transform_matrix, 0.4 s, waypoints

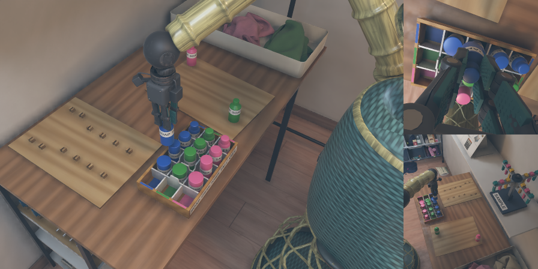R 580 270 1013, 0 0 -100, 16 -99 0, 19. Camera 58 753 1726, 42 -53 -74, -76 -65 3
matrix: 0.987 0.164 -0.001 0.580 0.164 -0.987 -0.001 0.270 -0.001 0.001 -1.000 1.013; gripper: 0.019

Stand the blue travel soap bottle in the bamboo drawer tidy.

matrix: 0.985 0.170 -0.001 0.550 0.170 -0.985 0.001 0.350 -0.001 -0.001 -1.000 1.013; gripper: 0.015
